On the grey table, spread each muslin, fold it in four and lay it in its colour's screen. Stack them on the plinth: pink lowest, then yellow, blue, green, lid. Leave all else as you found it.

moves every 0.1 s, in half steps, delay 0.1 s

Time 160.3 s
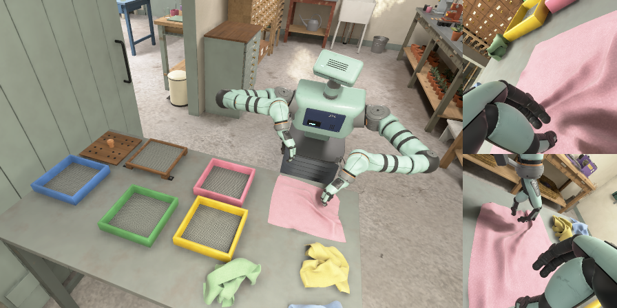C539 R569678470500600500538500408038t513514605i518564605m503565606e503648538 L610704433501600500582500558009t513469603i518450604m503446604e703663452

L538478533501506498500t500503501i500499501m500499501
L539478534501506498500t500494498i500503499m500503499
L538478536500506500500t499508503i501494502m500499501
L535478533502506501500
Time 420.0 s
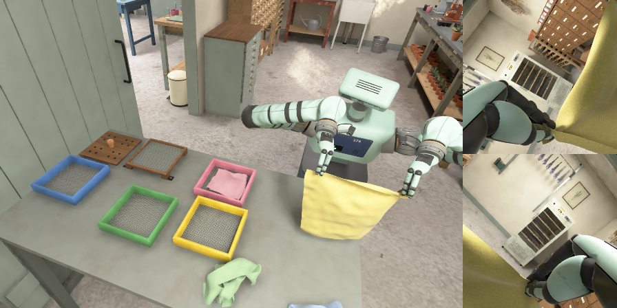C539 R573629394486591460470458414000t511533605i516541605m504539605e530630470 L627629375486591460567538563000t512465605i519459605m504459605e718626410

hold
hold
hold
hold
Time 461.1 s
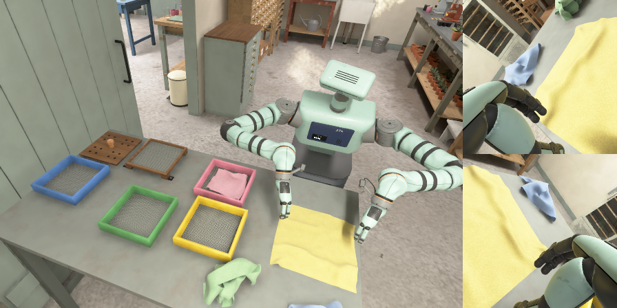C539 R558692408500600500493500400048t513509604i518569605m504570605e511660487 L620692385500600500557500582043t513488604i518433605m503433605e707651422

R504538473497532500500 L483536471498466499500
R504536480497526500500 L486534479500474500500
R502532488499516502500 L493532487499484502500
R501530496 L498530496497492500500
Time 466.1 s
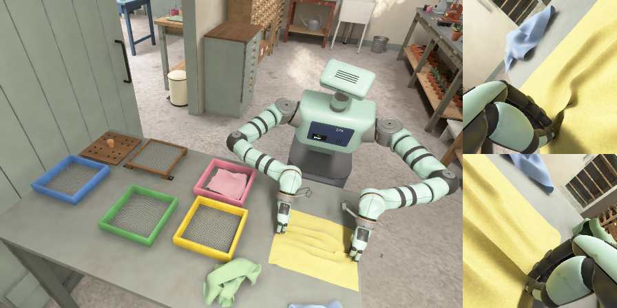C539 R559711401500600499467499406000t514534603i518545605m504544604e517669481 L616711377499600499533501594000t513467603i517454604m503453604e697660419

R500488500502504501500t500509496i499492497 L502488501
R500478500500504500500 L502478501500504500500
R502472501500504500500 L502472501500506500500i500507498
R500470503503504500500t501509497 L499470502501504498500
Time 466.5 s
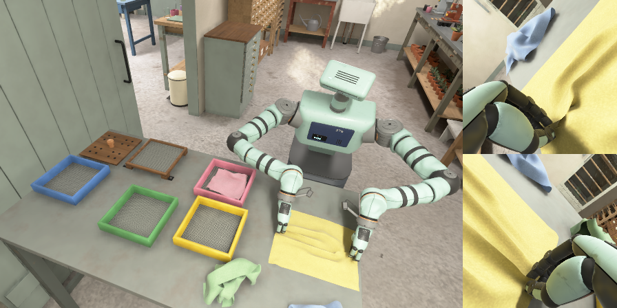C539 R558709400500600499464499407000t513534603i518545605m504544603e517667480 L616709377500600499535501594000t513467603i517455604m503454604e697659419

R498470499500504500500 L499470502500504500500t501491497m501503500
R495468496496502502500 L497468500496502502500
R494466495495500503500 L496466499493500502500
R491464495493498502500 L496464499493498502500t500490497i499507497m500503499
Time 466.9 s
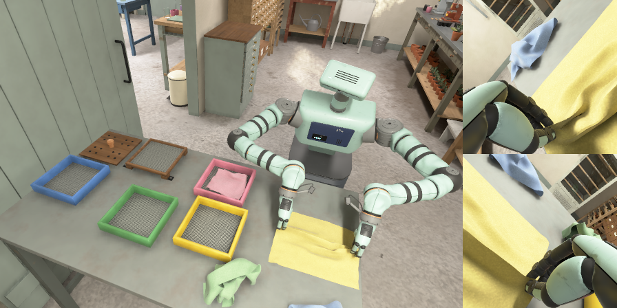C539 R558702400499600498462498407000t513534603i518545605m504543603e518663479 L616702376499600498538502593000t514467603i518456605m504454605e698655419

R491462495492498504500 L496462499492498504500
R494462495491498505500m500498500 L493462499490498502500m500504498
R494462495490498502500 L494462498490496502500t501489496i500508497
R491464495490498502500 L496464499492496504500
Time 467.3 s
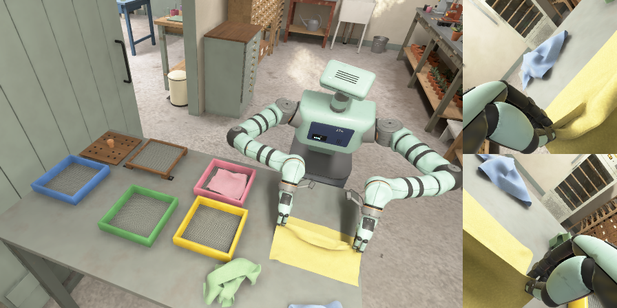C539 R556694398496600492464491407000t513534603i518545605m504543604e517660480 L614694376497600491536509593000t513467604i517456605m504454605e697652419

R491464495492498504500t501510497 L494464501492498504500
R494462495492498504500 L493462499490500502500
R494462495489498504500i499491497 L494462498489500504500
R493462497489498504500t501510496m500498499 L496462499489498504500
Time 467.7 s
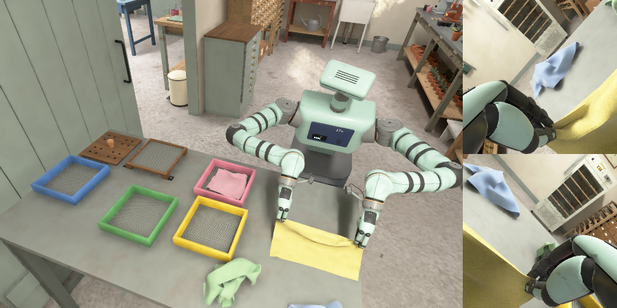C539 R554687396494599486465485407000t513535603i518545605m504543604e516658481 L613687375495599486535515593000t514467604i518456605m504455605e697650419

R493462497489498504500 L496462499489498504500
R493462497489500504500t501511496i498490496 L493462499490498502500e493486499
R494462498490500502500 L493462499490500502500e494484501
R494462498490498502500m500498499 L494462498489500504500
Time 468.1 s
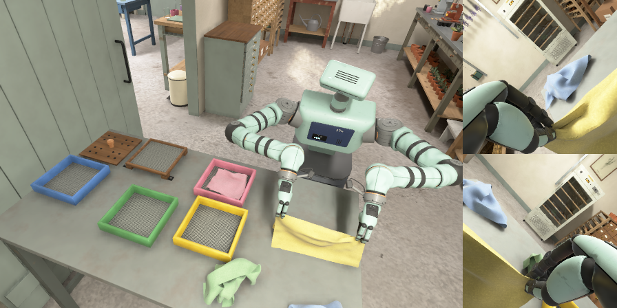C539 R552678395491597477467476409000t513535604i518544605m503543604e515656482 L611678374492597477533524591000t514467604i518456605m504455605e696646419

R494464498492498504500 L496464499492498504500
R496476499493500502500 L496474502495498503500
R497484500496500502500 L497484500496500502500
L499492502
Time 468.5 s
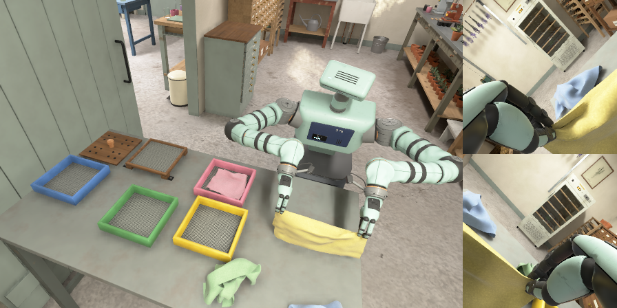C539 R551672394490595472468470410000t512535604i517544605m503543604e514654482 L610672373490595471531530590000t514467604i518456605m504455605e696645420

hold
R502496501
hold
hold
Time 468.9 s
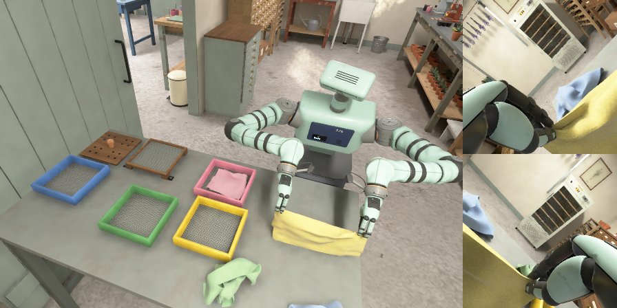C539 R551672393490595472468470410000t512535604i517544605m503543604e515654482 L610672373490595471532531590000t514467604i518456605m504455605e696644420

hold
hold
hold
hold
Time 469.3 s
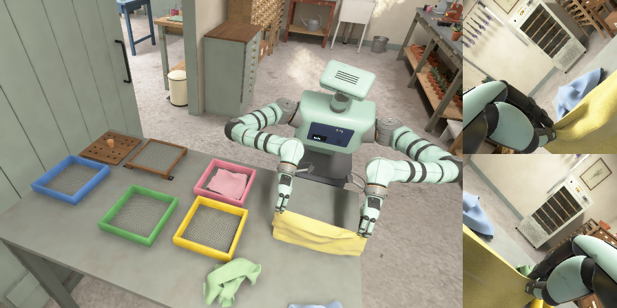C539 R551672393490595472468470410000t512535604i517544605m503543604e515654482 L610672373490595471532531590000t514467604i518456605m504455605e696645420

hold
hold
hold
hold
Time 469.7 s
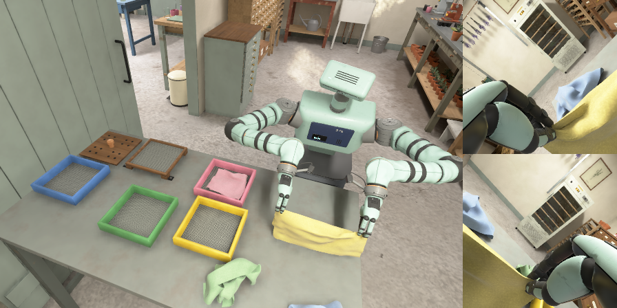C539 R551672393490595472468470410000t512535604i517544605m503543604e515654482 L610672373490595471532531590000t514467604i518456605m504455605e696645420

R500502503497500500500 L500502503497500500500
R499508504494500501500 L500508503496500502500
R499514504493500502500 L500514503496500502500
R499516504493500502500 L499516504493500502500
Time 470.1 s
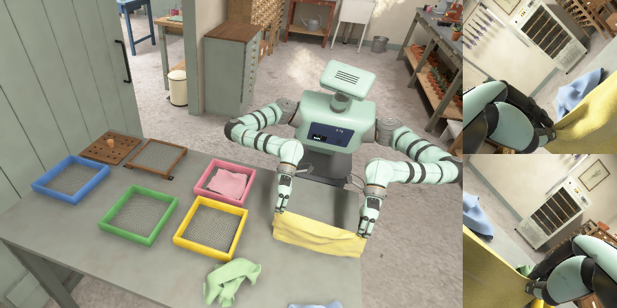C539 R550673394489595469469467411000t512535604i517544605m503543604e514656483 L610674373489595469531533589000t514467604i518456605m504455605e696646420

R499518504493500502500 L499518504493500502500
R499518507493500502500 L501518506493500502500
R503516513493500502500 L503518513495500503500
R508516519494500501500 L505516519495500503500
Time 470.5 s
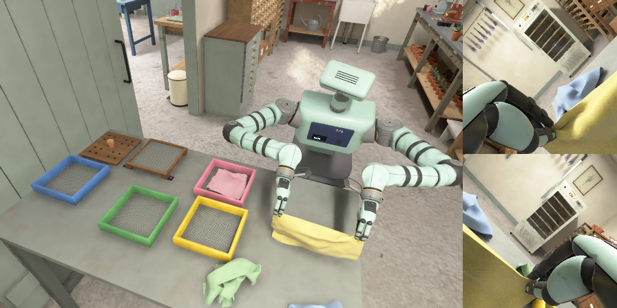C539 R550678394488593464469462413000t512534604i517544605m503542604e512659485 L609678373488593465531538587000t514467604i518456605m504455605e697649419

R508516525496500502500 L510516523494500501500
R508516525496500502500 L510514523494500501500
R508514525496500502500 L508516525496500502500
R510516526496500502500 L510516526496500502500
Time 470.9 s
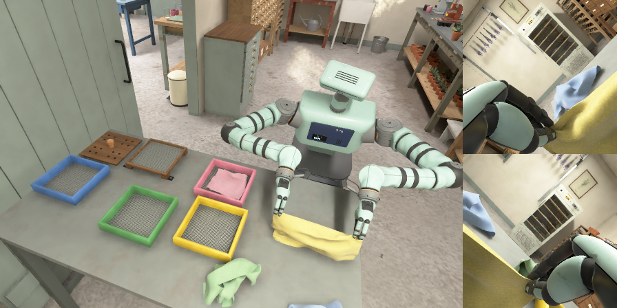C539 R551682398487591461470459414000t512534604i517544605m503542604e511661487 L611681377486591461530541586000t514467604i518456605m504455604e699651420

R511518527496500502500 L509518528496500502500
R510522529496500502500 L510522529496500502500
R510524529494500501500 L509524530494500501500
R509524530493500502500 L509524530494500501500
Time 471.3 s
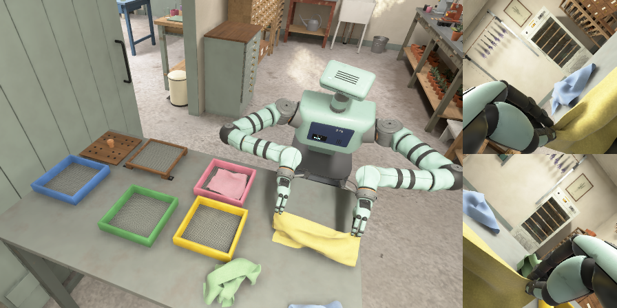C539 R554687404485589458470455416000t512534604i517544605m503542604e509666491 L613687383485589458530545584000t514467604i518456605m504455604e702655420

R509524530495500503500e495514509 L510522529496500502500e504514501
R510522529496500502500 L512524530496500502500e504514501
R511522527496500502500 L510522529493500502500e504518501
R510524529496500502500 L510522529493500502500
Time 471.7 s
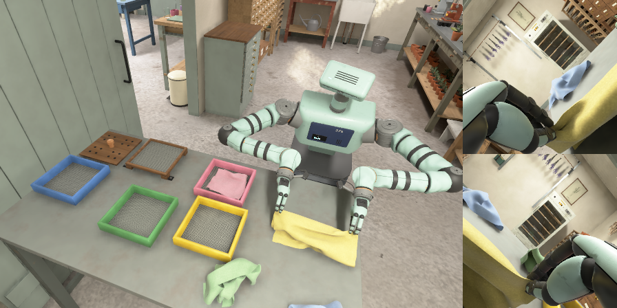C539 R556693410484587454471451418000t512534604i517544605m503542604e507669493 L615693390484587454529549582000t514467604i518456605m504455604e704659420

R510524529494500501500 L510524529496500502500
R510524529493500502500 L509524530496500502500
R510524529495500503500 L509524530494500501500
R510524529496500502500 L510524529494500501500
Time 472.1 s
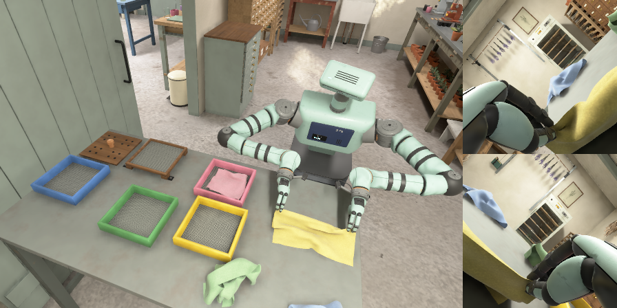C539 R558698416483585450472447420000t512534604i517544605m503542604e507674495 L617698395482585451528552580000t514467604i518456605m504455604e704663421

R512522530494500501500 L510524529493500502500
R510522529493500502500 L510524529
R510524529 L510524529496498502500e497524503
R510524529496500502500 L510522529494500501500
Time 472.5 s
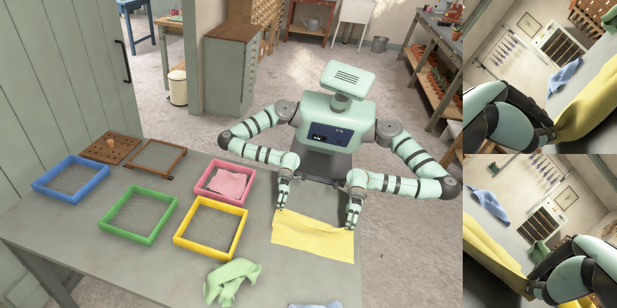C539 R560704422482582446473443422000t512534604i517544605m503542604e507681498 L619704401481583447528556578000t514467604i518456605m504455604e705670422

R508518522496502502500 L507516523494500501500
R506510515e503510500 L505512517
R504504508499500502500 L504504508499500502500
hold
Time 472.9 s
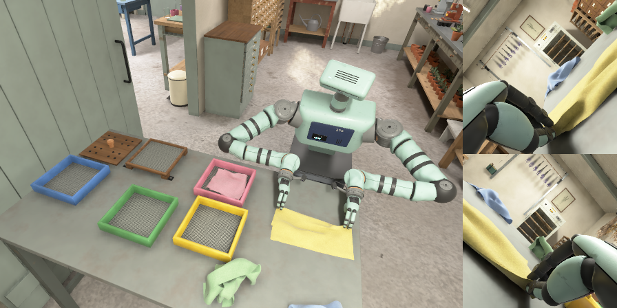C539 R561708426481581445473441424000t512534604i517544605m503542604e508684499 L620708405481581445527559576000t514467604i518456605m504455604e705674422

hold
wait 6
Rt502509496i500493497m500499500 Lt500491497i499506498m500502499
Rt501500499i501501499m500506501 Lt499499499i500498499m500497500
Rt501490500i501510500m500513501 Lt499508500i500489500m500490500
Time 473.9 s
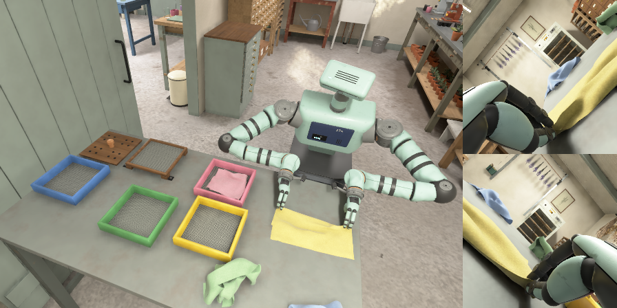C539 R561708426480581444473441424000t512534604i517544605m503543604e508684499 L621708406480581444527559576000t514467604i518456605m504454605e705674422

Rt501487501i501513500m500514501 Lt499512501i500487501m500488501
Rt501487501i500513501 Lt499512501i500488501
Rt500493501i500507501 Lt500507501
Li500498500
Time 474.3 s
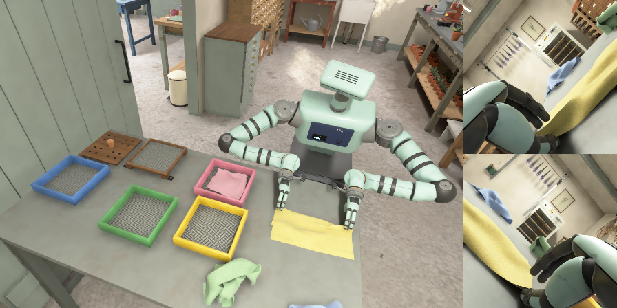C539 R561708426480581444473441424021t513522604i518557605m503556605e508684499 L621708406480581444527559576022t513478604i518444605m504443605e705674422

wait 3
Rt500498500
hold
Lt500501500
hold
hold
R502494507t499498500 L503496505
R504490511t499497500 L505492509501500498500
R503486515501500498500t500499500 L506488515
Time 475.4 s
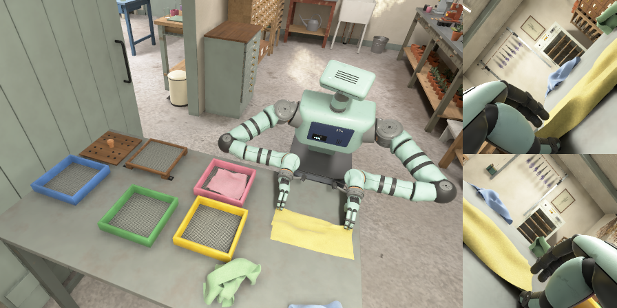C539 R562708427480581445473441424025t512520604i518558606m503557605e508684500 L621708406481581445527558576024t513479605i518442605m504442606e706674423

R503484518t500501500 L507484516501500498500
R503480515506498499500 L507480513505502497500
R501474514510494500500 L506474512508506493500
R500464510514490501500 L505466509512510489500
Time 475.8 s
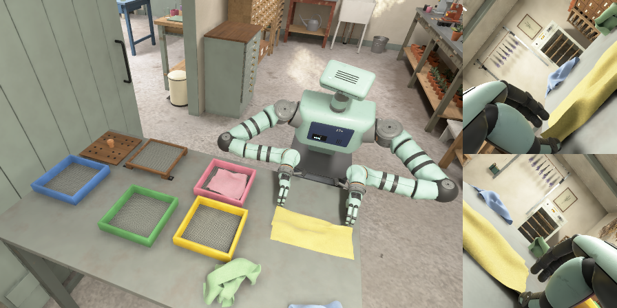C539 R562704431482583448475445421024t512521604i518558606m503557605e506682500 L623704409482584448530555578025t513479605i518442605m504442606e707671423

R498460509519486502500e483436502 L508460506514512486500e518436500
R498460506522482502500 L506460502516516487500e522430505
R499462504522480502500 L503462500516520487500
R501466498521478499500 L499466494517522485500
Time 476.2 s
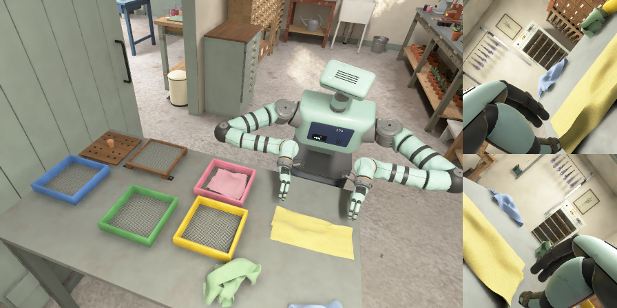C539 R562697432486589458484456412024t513521604i518558606m503557605e503671501 L624697410485590458543544579025t513479605i518443605m504442606e710661423

R499470494521476499500 L498472490519524487500
R501472493521474499500 L496474489517526488500
R501472493521474499500 L496472489516526490500
R501474493520474498500 L494472488516526490500
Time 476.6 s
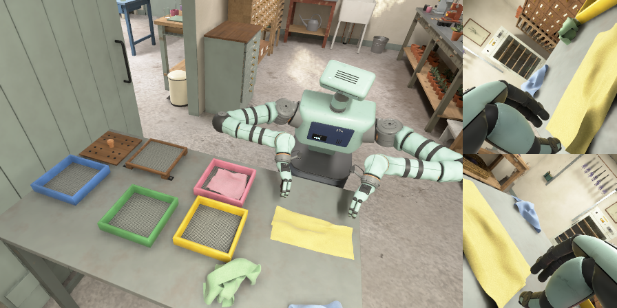C539 R562691431494596473504473404024t512521604i518558606m503557605e501658506 L623691408489596474563527573025t513479605i518443605m504442606e717649426

R501474493518474500500 L496474489517526488500
R499474492520474501500 L496474489517526488500
R499474492521474499500 L494474488517526488500
R501474493520474498500 L496474486517526488500
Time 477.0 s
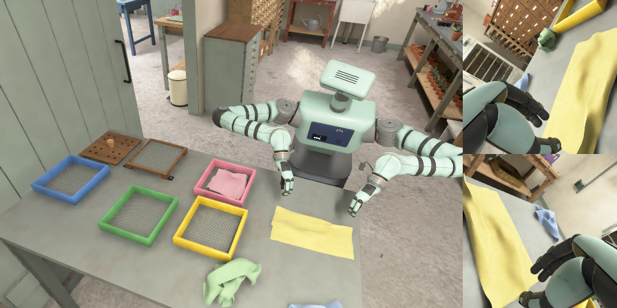C539 R562686429498599487523488403024t512521604i518558606m503557605e501653506 L622686405494599489578511561025t513479605i518443605m504442606e717645427

R501476496520474498500 L496474489516526490500
R501480496516480500500 L496480492512520492500
R503484497510486500500 L498486496508514493500
L500492500
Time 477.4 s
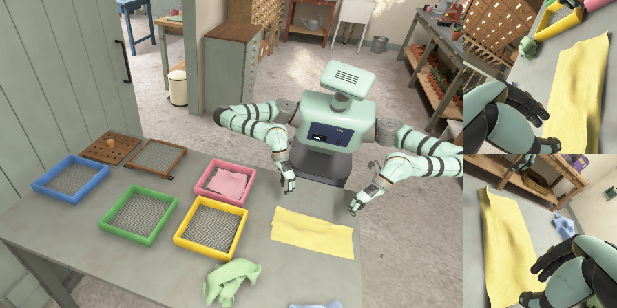C539 R562682428500600499538499408024t512521604i518558606m503557605e502651503 L621682403500600499587500549025t513479605i518443605m504442606e715643426

hold
R500496503500500500500 L500496503500500500500
hold
hold
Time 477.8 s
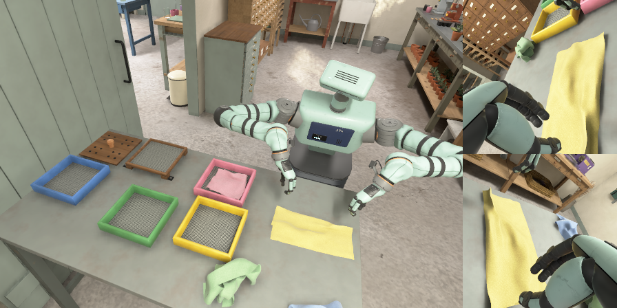C539 R562682428500600499539499408024t512521604i518558606m503557605e502651503 L621682403500600500588500548025t513479605i518443605m504442606e714643426

hold
R511504496500492500500t500495500i500505499m500506500 L488504496500508500500t500505500i500495500m500495500
R523512490500482500500t500489500i500511499m500511500 L472510490500518500500t500510500i500489500m500489500
R534520481500472500500t500486500i500513500m500513500 L458518482500526500500t500513500i500487500m500487500
R542522477500466500500 L448524476500530500500i500490500
